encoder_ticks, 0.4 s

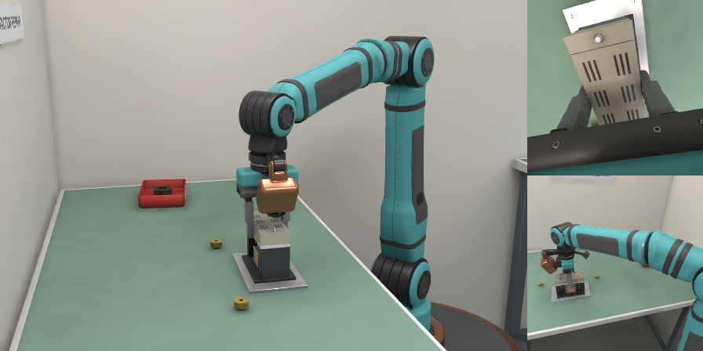R joints -43 -1 102 0 79 -52, 488 401 948, 0 0 -100, -100 -8 0, 56. Camera 649 1530 1359, -13 -96 -26, -99 14 0
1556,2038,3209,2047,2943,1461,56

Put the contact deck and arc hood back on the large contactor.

1556,2038,3210,2047,2942,1461,71
